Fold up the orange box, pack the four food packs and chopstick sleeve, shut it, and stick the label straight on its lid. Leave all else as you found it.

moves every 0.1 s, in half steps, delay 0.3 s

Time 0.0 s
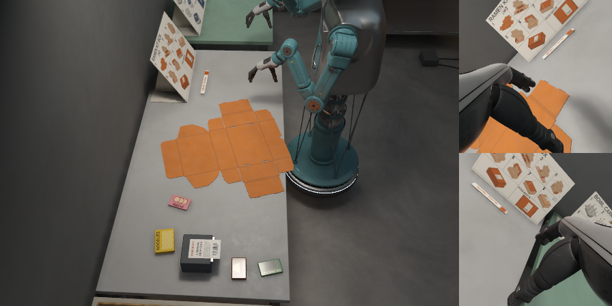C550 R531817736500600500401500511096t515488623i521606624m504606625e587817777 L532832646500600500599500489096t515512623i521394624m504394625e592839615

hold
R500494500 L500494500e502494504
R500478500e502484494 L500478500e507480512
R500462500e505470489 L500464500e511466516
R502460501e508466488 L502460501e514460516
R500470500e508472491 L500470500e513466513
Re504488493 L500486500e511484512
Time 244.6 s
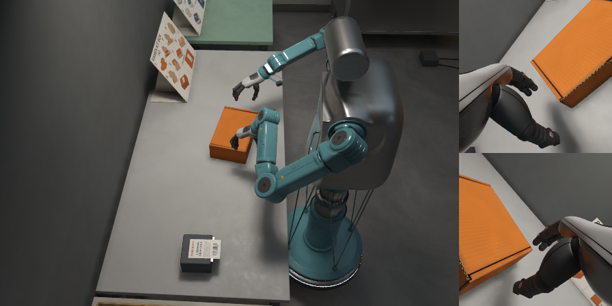C550 R510839617477597494406476477071t515504625i521590625m504590625e608783662 L511837538511599497596489474080t515501624i521406626m504405626e529805467

B485553525
B487546522
B490537518
B493527513
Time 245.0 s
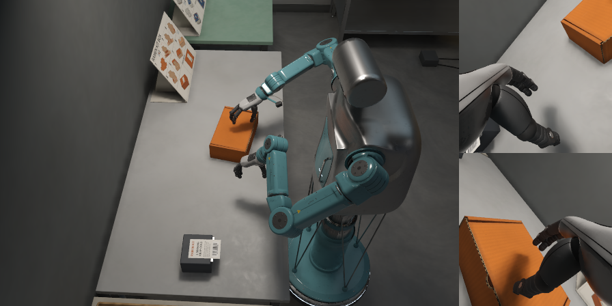C550 R507839581477597492408476469071t515504625i521590625m504590625e601783634 L515837502511599498598489482080t515501624i521406626m504405626e540805432

B496516508
hold
hold
hold
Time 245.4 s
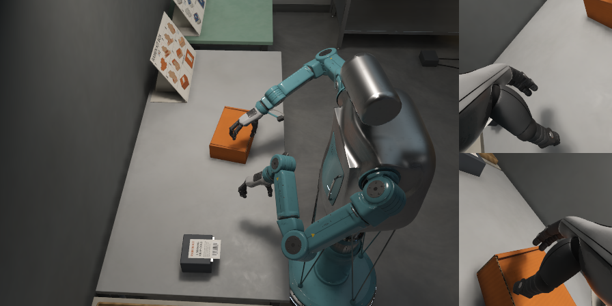C550 R507839560478597491410476465071t515504625i521590625m504590625e597783616 L519837482511599499599489487080t515501624i521406626m504405626e548805411

hold
hold
hold
hold
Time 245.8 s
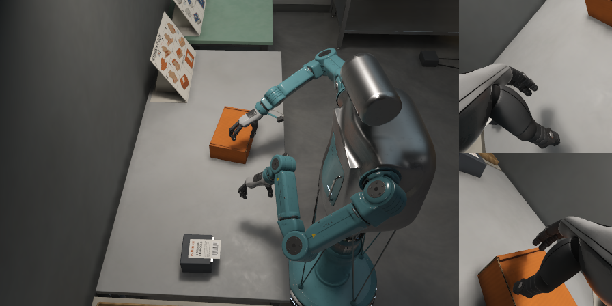C550 R506839560478597491410476465071t515504625i521590625m504590625e597783614 L519837482511599498599489487080t515501624i521406626m504405626e549805410

L490500475500500514500t500496500i500503500m500503500
L479498448503498528500t500490500i500508500m500509500
L472498432505498537500t500487500i500511500m500512500
L471500431504498538500t500488500i500511500m500512500
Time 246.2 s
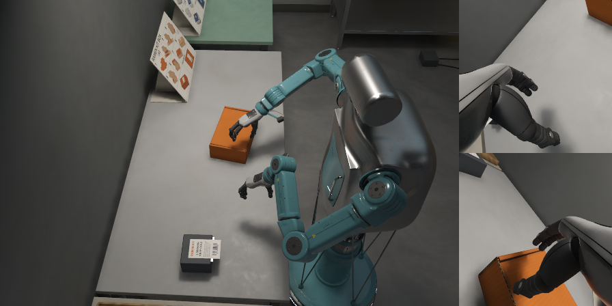C550 R507839560478597491410476465071t515504625i521590625m504590625e597783614 L519837482510599498599490487080t515501624i521406626m504405626e549805410

L471500431504496538500t500488500i500511500m500512500
L471500431504496538500t500490500i500512500m500512500e542490425
L472500429504498538500t500491500i500505500m500506500e545486427
L472500429504498538500t500498500i500506500m500505500e549486432
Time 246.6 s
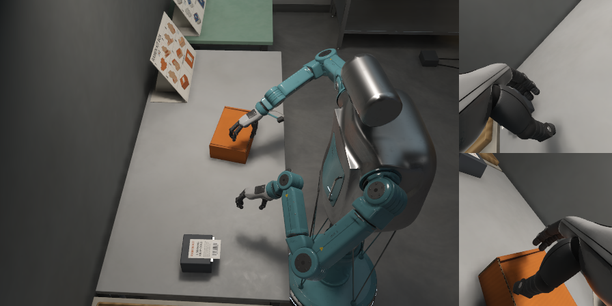C550 R507839560478597491410476464071t515504625i521590625m504590625e597783614 L512836468484599501598516489054t515487624i521418626m504419626e554805395

L471502431504498538500t500498500i500503500e551488440
L471502431504498538500t500498499i500504499m500503499e551488447
L469502430503498540500t501488498i500509498m500505499e549490453
L469502430503496540500t500499500i500502500m500501500e546490463
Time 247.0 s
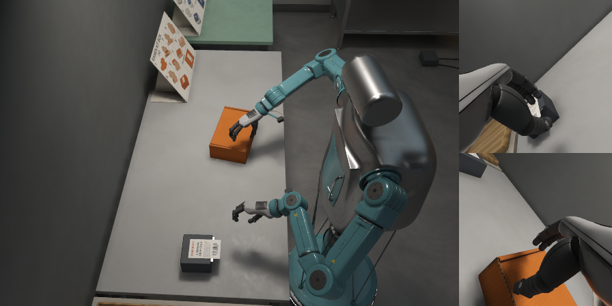C550 R507839560478597491410476464071t515504625i521590625m504590625e597783614 L505836454458591503590543492036t515479624i521428626m504428626e564803380

L472502437503496535500i500498501m500498501
L477502444504498531500t499505501i500495501m500497500
L486502467501500520500
L494502487
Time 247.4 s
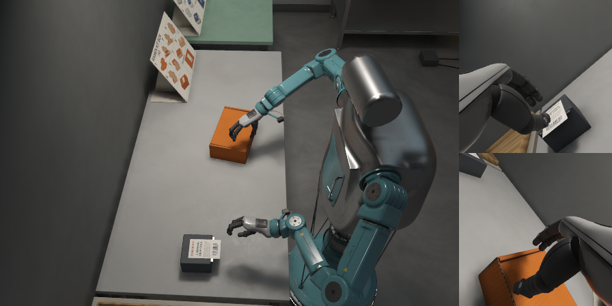C550 R507839560478597491410476464071t515504625i521590625m504590625e597783614 L498836439434575504575566495026t516473624i521433625m504432625e574800370

hold
hold
hold
hold
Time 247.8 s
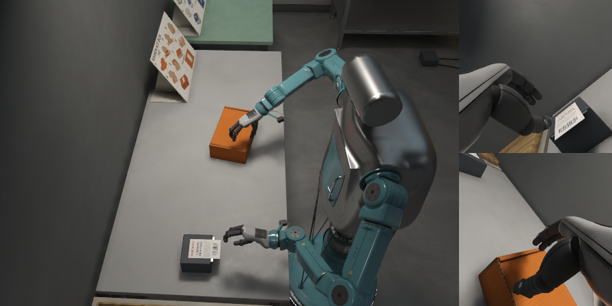C550 R507839560478597491410476464071t515504625i521590625m504590625e597783614 L495836433426567505567574496033t515477624i521429625m504429625e578800367

L499498502
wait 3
L498526503500498500500
L491554506
L485576509500496500500
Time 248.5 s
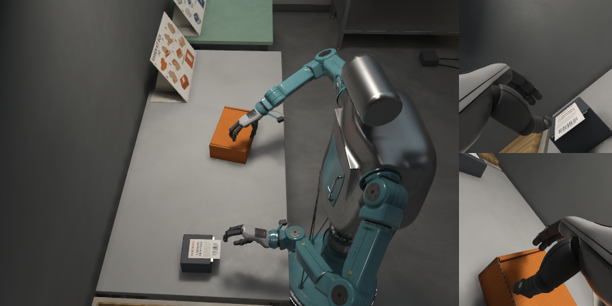C550 R507839560478597491410476464071t515504625i521590625m504590625e597783614 L495836433426567505567574496033t515477624i521429625m504429625e578800367

L476580508e486536541
L462558507e477522535
L448526502e473510528
L448506502e474502521
